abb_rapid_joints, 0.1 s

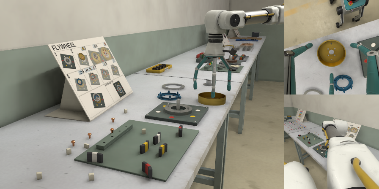R joints 139 82 -132 136 92 -86 9, 429 -367 46, 0 0 -100, 73 68 0, 150, tips 0 -82 199, 70 41 199, -70 40 199. Torso joints 250. Base. Camera 208 857 356, 39 -88 -26, -91 -41 0
MoveAbsJ [139.0,82.2,-132.2,136.4,92.4,-85.9,9.2], vmax, fine, tool0;
g_MoveTo 149.9;
Set_thumb [0.0,-81.9,199.0];
Set_index [70.5,40.6,199.4];
Set_middle [-70.0,40.4,199.4];
Set_torso [249.6];
Set_base [0.0,0.0,0.0];

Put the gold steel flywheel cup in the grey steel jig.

MoveAbsJ [138.1,82.5,-133.1,136.6,90.6,-84.7,9.2], vmax, fine, tool0;
g_MoveTo 150.4;
Set_thumb [0.0,-81.6,198.8];
Set_index [70.6,41.1,199.2];
Set_middle [-70.6,41.1,199.2];
Set_torso [245.6];
